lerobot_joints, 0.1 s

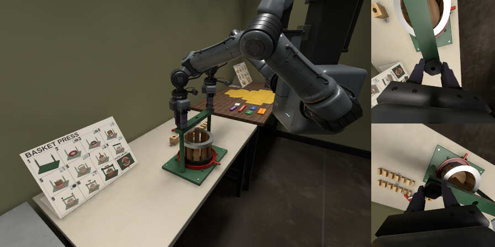R joints 134 36 -117 120 -73 31 165, 412 -175 293, 0 0 -100, -8 100 0, 42. L joints 134 2 -137 83 -51 49 -156, 552 67 294, 0 1 -100, -58 81 1, 42. Torso joints 347. Base. Camera 465 823 664, 8 -90 -44, -100 -8 -2
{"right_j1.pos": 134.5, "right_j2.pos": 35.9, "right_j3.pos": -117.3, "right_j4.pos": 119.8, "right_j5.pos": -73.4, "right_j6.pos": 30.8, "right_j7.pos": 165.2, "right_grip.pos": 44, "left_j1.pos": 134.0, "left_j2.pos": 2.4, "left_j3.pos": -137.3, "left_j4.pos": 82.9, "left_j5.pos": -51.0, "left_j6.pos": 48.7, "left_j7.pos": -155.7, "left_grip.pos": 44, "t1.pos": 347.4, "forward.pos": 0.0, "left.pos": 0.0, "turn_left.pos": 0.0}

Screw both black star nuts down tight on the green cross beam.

{"right_j1.pos": 134.3, "right_j2.pos": 35.8, "right_j3.pos": -117.2, "right_j4.pos": 119.8, "right_j5.pos": -73.4, "right_j6.pos": 30.7, "right_j7.pos": 165.5, "right_grip.pos": 55, "left_j1.pos": 134.0, "left_j2.pos": 2.4, "left_j3.pos": -137.3, "left_j4.pos": 82.9, "left_j5.pos": -51.1, "left_j6.pos": 48.8, "left_j7.pos": -155.7, "left_grip.pos": 60, "t1.pos": 347.2, "forward.pos": 0.0, "left.pos": -0.1, "turn_left.pos": 0.0}
